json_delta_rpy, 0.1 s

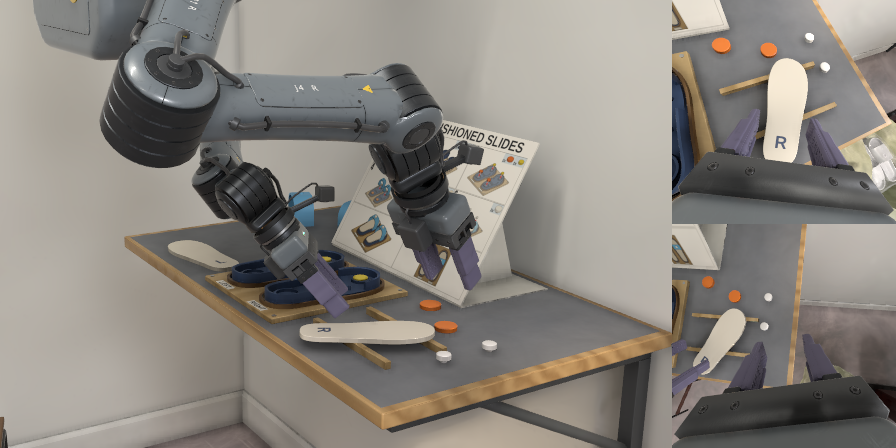R 277 -408 967, 48 12 -87, 26 -97 1, 52. L 239 -190 870, 55 -33 -77, -52 -86 0, 66. Base. Camera -494 -1353 1361, 51 82 -26, 85 -53 1

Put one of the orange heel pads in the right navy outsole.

{"left": {"position": {"x": 19.3, "y": -5.4, "z": 4.9}, "rotation": {"roll": 0.3, "pitch": 0.4, "yaw": 0.2}, "grip": 0.55}}
